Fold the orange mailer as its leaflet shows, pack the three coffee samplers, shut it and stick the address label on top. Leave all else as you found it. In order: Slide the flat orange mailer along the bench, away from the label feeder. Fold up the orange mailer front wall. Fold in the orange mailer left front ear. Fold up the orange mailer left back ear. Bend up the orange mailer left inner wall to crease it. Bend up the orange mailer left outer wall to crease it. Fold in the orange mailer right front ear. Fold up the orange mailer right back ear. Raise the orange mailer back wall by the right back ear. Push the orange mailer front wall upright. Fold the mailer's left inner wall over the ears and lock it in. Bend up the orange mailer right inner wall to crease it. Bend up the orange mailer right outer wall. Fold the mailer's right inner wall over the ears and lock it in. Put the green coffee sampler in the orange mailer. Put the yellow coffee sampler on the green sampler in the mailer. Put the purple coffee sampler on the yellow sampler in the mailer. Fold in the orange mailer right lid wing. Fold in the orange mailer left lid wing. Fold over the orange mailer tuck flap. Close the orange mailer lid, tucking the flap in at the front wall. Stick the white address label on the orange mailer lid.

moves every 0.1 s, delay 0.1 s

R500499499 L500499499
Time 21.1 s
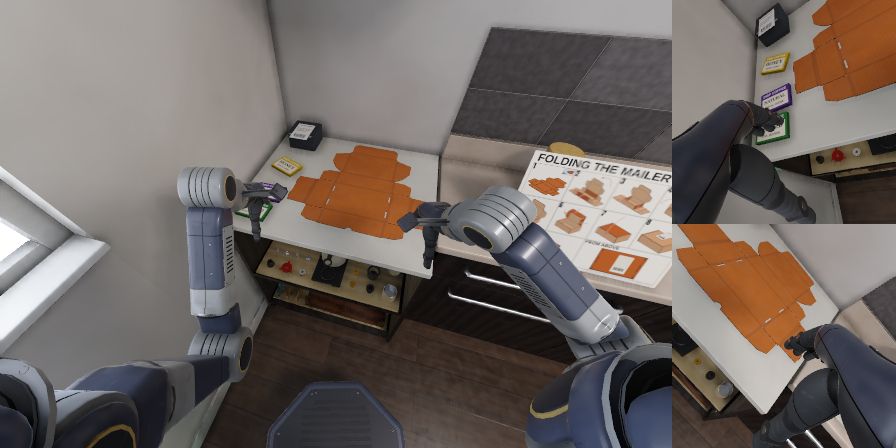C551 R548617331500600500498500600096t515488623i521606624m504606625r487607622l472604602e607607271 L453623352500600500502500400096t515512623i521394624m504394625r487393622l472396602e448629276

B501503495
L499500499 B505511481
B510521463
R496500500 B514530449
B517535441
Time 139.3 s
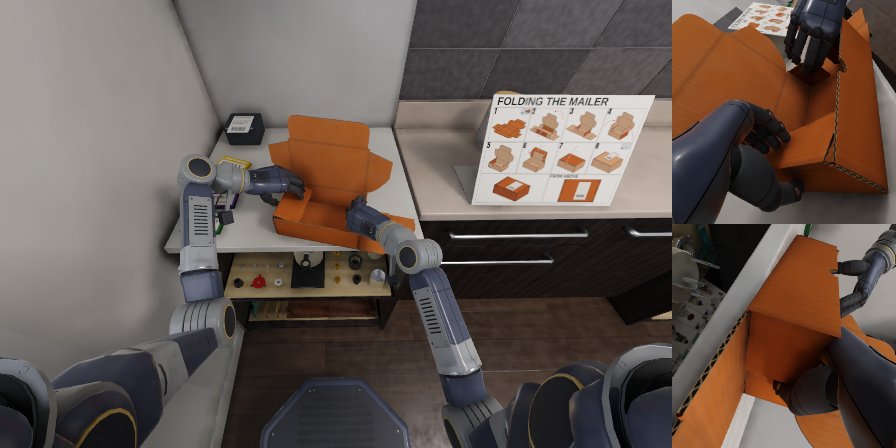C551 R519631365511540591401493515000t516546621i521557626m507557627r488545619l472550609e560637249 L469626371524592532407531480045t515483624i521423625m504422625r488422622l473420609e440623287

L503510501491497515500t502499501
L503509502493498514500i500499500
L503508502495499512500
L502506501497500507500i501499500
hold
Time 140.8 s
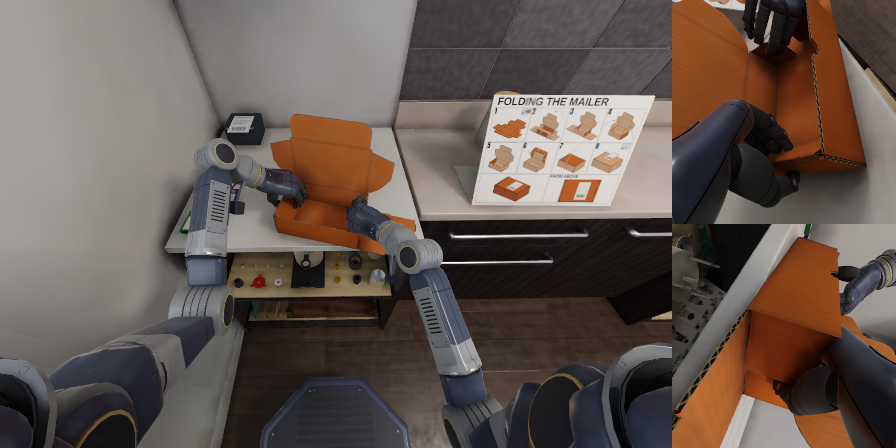C551 R519631365511540591401493515000t517546621i521558626m507556627r488544618l472550609e560637249 L468631372500596528401504487022t515471622i520437623m504431624r488426621l472429609e440619292

L503501502512511500500i500517495r500504500
L502502503513511499500t503470488i500518494m501509498r500504500l500502500
L501502504514511499500t502470487i499519493m501509497r500504500l500502500
L500502504515511498500t501469487i498520493m500508498r500503500l500502500
L499503505515511497500i498521492m500508498r500503500l500502500
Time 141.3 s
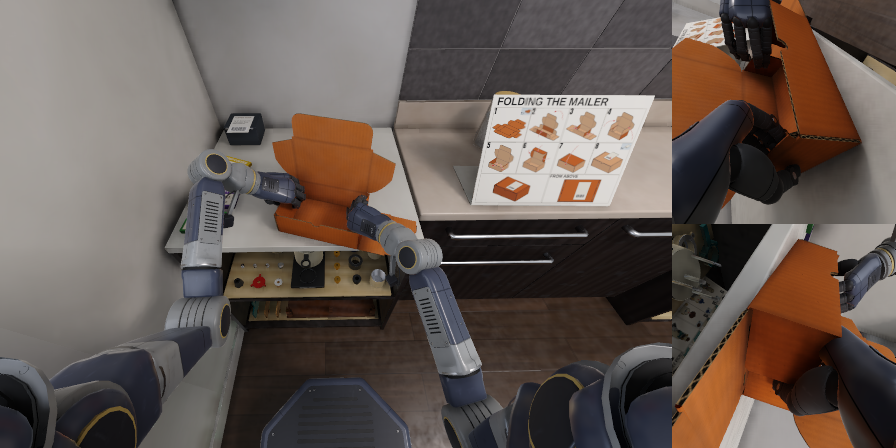C551 R519631365512540591401495516000t517546621i521558626m507556627r488543618l472550609e560637249 L467631373509586550401506509014t518466622i522438624m505437623r488433621l473432609e438622288

L499503506516509497500t500473488i499523491m500509497r500503500l500502500
L499503506516506497500t499478491i499522491l500502500
L500504507516503496500t498483494i498517494m500508497r500502500l500502500
L500505508516500496500t497487496i497512496m500506498r500502500
L498510508511499498500t499491497i500511496m500505498l500502500
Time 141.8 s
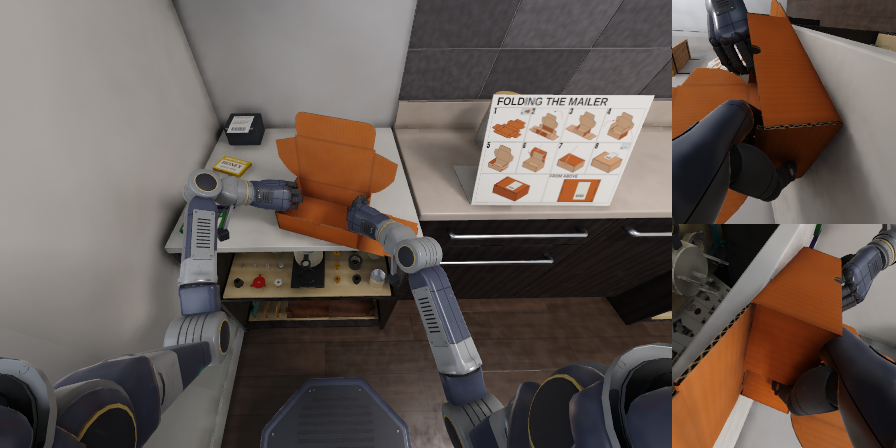C551 R520630366514539591401500515000t518545622i521557626m507554627r489542618l472550609e560637250 L467632376522568570403508523008t516462621i521439625m504438624r488436621l473435609e438626282

L496514508t499494498i499510497
L496512508t499497499i499508497m500504498
Lt501499500i499508497m501503499l500501500
Li499511496
Lt502496499i499512496m500504499l500501500
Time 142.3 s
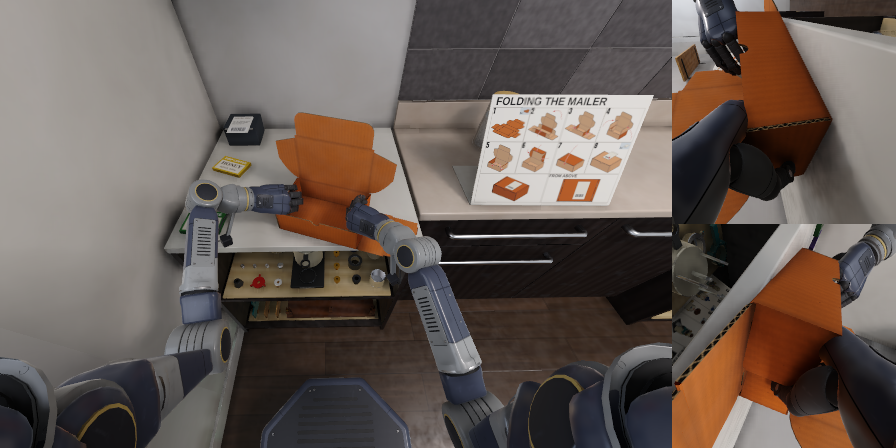C551 R519630366513538591401500514000t518545622i521557626m507554626r489543618l472550609e560637250 L467634377523562575403507524008t513462622i521440624m504438623r488437621l473437609e439628279

R494520500t501523488i499482493m499490495r499504502 L496507504500498500500t502494498i500513496r500502500l500501500
R495517499t500508497i500494498m499497499r500501501 L498506500
R495513499501497505500t500499500i500501500m500501500r500501500l500501500 L500505496501497500500i500512496l500502500
R495509499502497502500t500498500i499502500m500502500r500502500l500503500 L500505491501495500500t502495499i499508497r500502499
R496506499503497499500t500497500i499503500m501503500r500504500l500504500 L500505487500493500500t502496499i499506498m500501499r500501500
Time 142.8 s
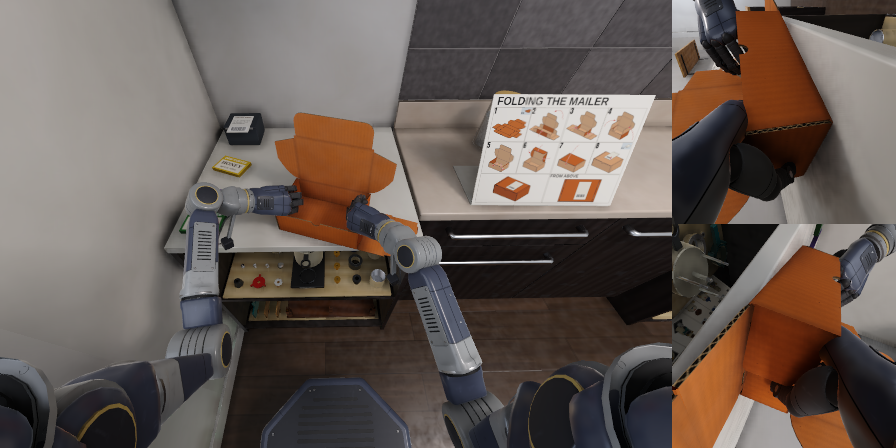C551 R519630365514540591401499515000t518543622i522558626m506556627r489543618l472551609e560637250 L467634375521562576402508520007t513463622i521442624m504440623r488438621l473438609e439629276

R497505499505496496500t500496500i499504499m501504499l500505500 L500505484500492500500t502494499i499508498m500502499l500501500
Rt499486501i500511499m500512498r497525504l499517500 L501505482501492500500t503494499i500506499m500501500
R498504500503498498500t498478502i500517499m499516499r498533503l500522500 L502505484501493501500t503494499l500501500
R498505500t498472502i500522500m500522500r500544500l499523501 L503505488500494501500t503495499i500502500m500499502
Ri500515500m498517500r501522499l499518500 L503505492t503497500i500501500
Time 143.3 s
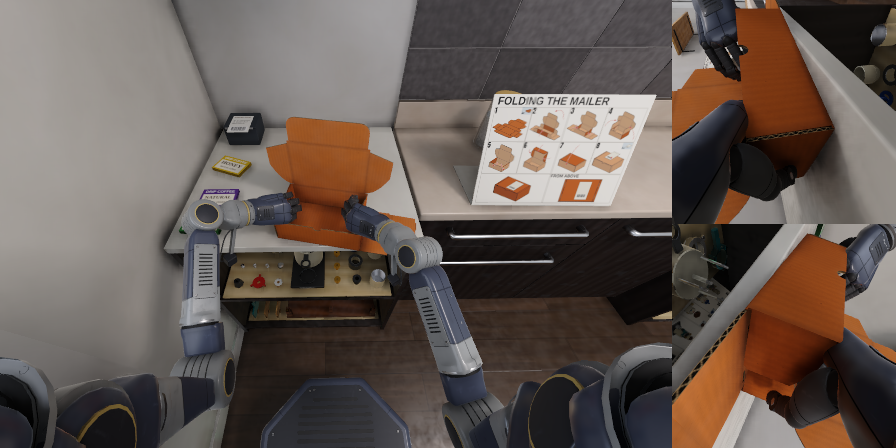C551 R518630364512538592401501512031t517525624i521573625m507571626r487571621l472571610e560637249 L466634368510562577401508506009t513466623i521444624m504441623r487439621l473440609e442634266

R500502500501500500500t499489500r501508500l501511499 Lt503499500i501500500m500498501
R499492499495502502500t499496500r500497501l502506499 Lt503499500i500499500
R498481499489505504500m499501500r500497501 Lt502500500r500499500
R498474499486506505500
R497473498485506506500 Lt502499500m500499501
